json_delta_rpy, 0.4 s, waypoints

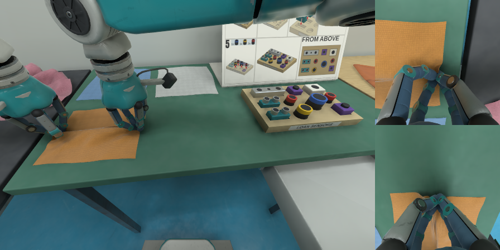R 393 118 796, 1 -2 -100, -78 63 -2, 0, tips 0 -4 124, 5 0 127, 0 5 121, -9 0 120. L 375 299 794, 1 3 -100, -77 64 1, 0, tips 0 2 124, 11 0 115, 0 -5 123, -7 0 123. Base. Head 0 46. Camera 157 0 1038, 70 0 -72, 0 -100 0

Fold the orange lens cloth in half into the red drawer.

{"right": {"position": {"x": 0.6, "y": -0.9, "z": -1.3}, "rotation": {"roll": -0.1, "pitch": 0.0, "yaw": 0.0}, "thumb": {"thumb_x": 0.0, "thumb_y": 26.9, "thumb_z": -21.2}, "index": {"index_x": -41.7, "index_y": 0.0, "index_z": -34.4}, "middle": {"middle_x": 0.0, "middle_y": -26.9, "middle_z": -24.1}, "ring": {"ring_x": 25.6, "ring_y": 0.0, "ring_z": -20.5}}, "left": {"position": {"x": -0.4, "y": 0.1, "z": 0.7}, "rotation": {"roll": 0.0, "pitch": 0.1, "yaw": 0.0}, "thumb": {"thumb_x": 0.0, "thumb_y": -27.1, "thumb_z": -21.5}, "index": {"index_x": -11.2, "index_y": 0.0, "index_z": -6.8}, "middle": {"middle_x": 0.0, "middle_y": 33.1, "middle_z": -30.2}, "ring": {"ring_x": 32.5, "ring_y": 0.0, "ring_z": -28.4}}, "head": {"pan": -0.1, "tilt": 0.0}}
